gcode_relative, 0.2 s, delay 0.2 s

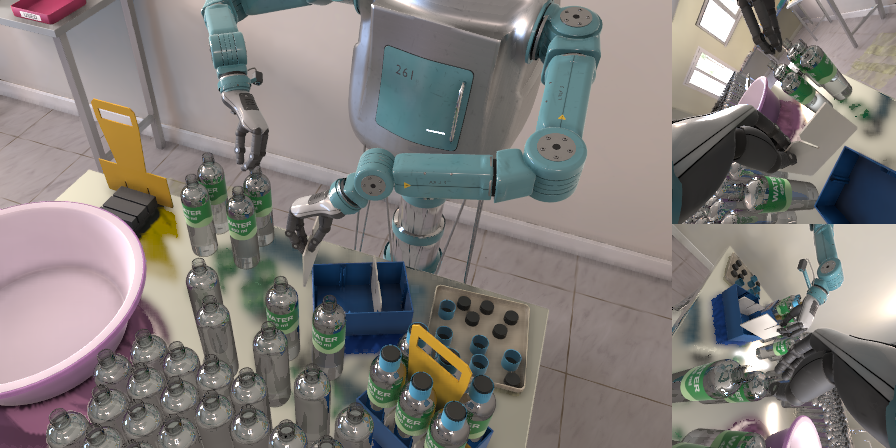R 419 -242 253, 41 -1 -91, 32 94 13, 15, tips 15 32 124, 21 61 125, 4 62 126. L 495 -39 191, 18 0 -98, -26 96 -5, 0, tips 15 -41 124, 21 -53 125, 5 -53 126. Base. Camera 1123 385 1003, -61 -36 -71, -52 85 2

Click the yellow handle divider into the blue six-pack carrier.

T1 G91 G1 X3.4 Y-43.6 Z9.4 A1.9 B2.5 C-7.5 S14.5
T2 G91 G1 X-2.8 Y26.8 Z-3.3 A-0.1 B-0.2 C5.9 S0.0
